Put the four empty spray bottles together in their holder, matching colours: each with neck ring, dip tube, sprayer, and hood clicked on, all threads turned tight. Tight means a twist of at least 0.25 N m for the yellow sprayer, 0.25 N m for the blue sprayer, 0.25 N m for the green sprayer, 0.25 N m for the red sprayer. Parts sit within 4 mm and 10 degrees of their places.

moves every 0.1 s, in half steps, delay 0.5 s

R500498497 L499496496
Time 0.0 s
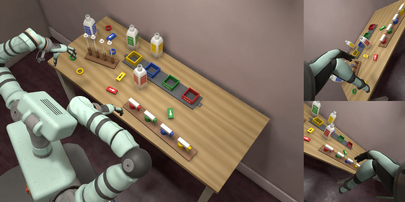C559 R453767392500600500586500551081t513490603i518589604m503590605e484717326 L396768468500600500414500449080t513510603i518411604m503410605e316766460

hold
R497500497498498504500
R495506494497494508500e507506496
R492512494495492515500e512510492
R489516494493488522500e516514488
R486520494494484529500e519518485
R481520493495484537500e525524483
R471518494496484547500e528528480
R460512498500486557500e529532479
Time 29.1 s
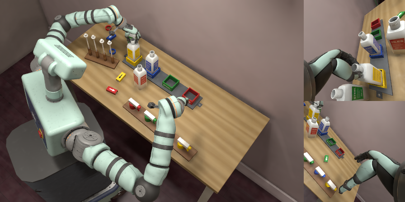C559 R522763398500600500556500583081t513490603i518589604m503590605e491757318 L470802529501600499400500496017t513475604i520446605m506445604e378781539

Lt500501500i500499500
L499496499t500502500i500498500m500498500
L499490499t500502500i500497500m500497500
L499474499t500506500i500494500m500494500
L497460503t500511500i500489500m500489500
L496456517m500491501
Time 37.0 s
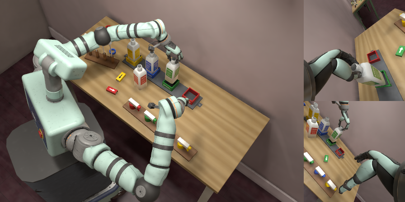C559 R522763398500600500556500583081t513490603i518589604m503590605e491756318 L523789486500600500404500527017t511474604i520444605m505444605e434772509

L496506501496504501500
L494516503494506503500
L496520501496504501500
L496520498
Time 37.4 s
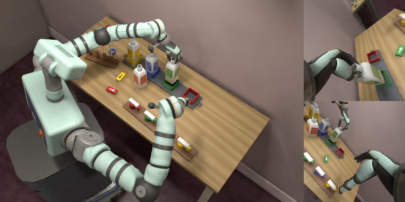C559 R522763398500600500556500583081t513490603i518589604m503590605e491756318 L522789486500600500404500527017t512474604i520444605m505444605e433772509

L496526498
L496532501
L496528501
L496522501
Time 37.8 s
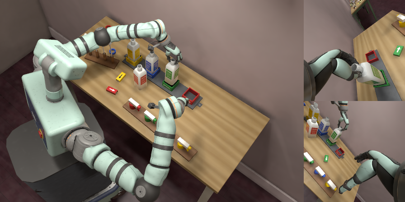C559 R522763398500600500556500583081t513490603i518589604m503590605e491756318 L522792486499600497404500529017t512474604i520444605m505444605e433773509

L497512500
L497506500
hold
L496498501
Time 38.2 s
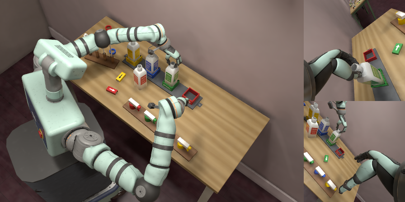C559 R522763398500600500556500583081t513490603i518589604m503590605e491756318 L522799486499600497404500530017t512474604i520444605m505444605e433777510

hold
hold
L497500500t501490497i499505499m500505499
Lt500497499i500502499m500502499
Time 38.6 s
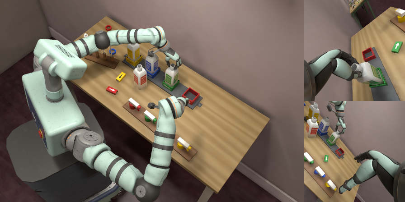C559 R522763398500600500556500583081t513490603i518589604m503590605e491756318 L522802486499600497405500530017t512474604i520444605m505444605e432780510

Lt500501500i500499500m500499500
Lt500501500
L496496501t500501500i500498500m500498500
L496488501t500502500i500497500m500497500
L497472500t500507500i500494500m500494500
L493456501500502500500t501512500i500489500m500489500
L474446501500504500500t501516500i500485500m500485500
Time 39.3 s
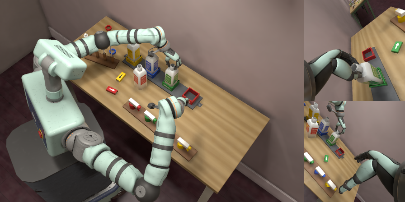C559 R522763398500600500556500583081t513490603i518589604m503590605e491756318 L522802486499600497405500530019t512476604i520444605m505443605e432780510

L452446500500506500500t501514500
L423464504500506500500m501494500
L402486507500508500500
L392500511500510500500
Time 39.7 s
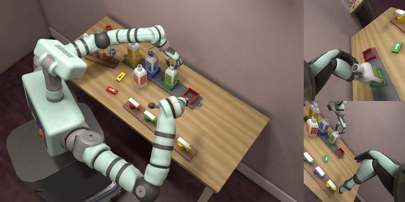C559 R522763398500600500556500583081t513490603i518589604m503590605e491756318 L522800486499600497405500530026t512479604i520440605m505440605e432778510

L389506511499508501500
L387508512500508503500
L389508516500510503500
L391508519500510503500e411514539
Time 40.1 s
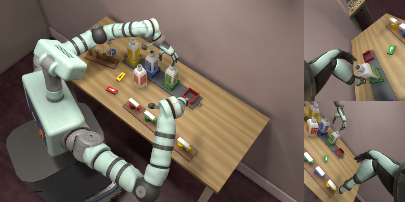C559 R522763398500600500556500583081t513490603i518589604m503590605e491756318 L512790487499600498406500533057t513495605i520426605m505425605e427775517

L391510522500510503500
L391516525499508501500
L394520528499508501500
L395524530500510503500
